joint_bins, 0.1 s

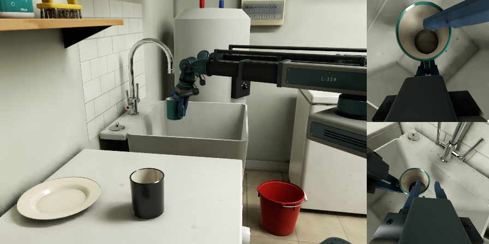R joints -28 202 232 40 -65 -64, 815 387 947, 10 71 -69, 99 -13 0, 36. L joints 21 129 124 5 -76 -21, 723 404 882, 25 0 -97, 1 -100 0, 11. Torso joints 625. Camera -421 1181 1297, 78 -54 -31, -57 -82 -1

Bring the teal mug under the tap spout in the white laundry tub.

126 131 129 120 127 132 95 128 128 128 128 128 128 0 128
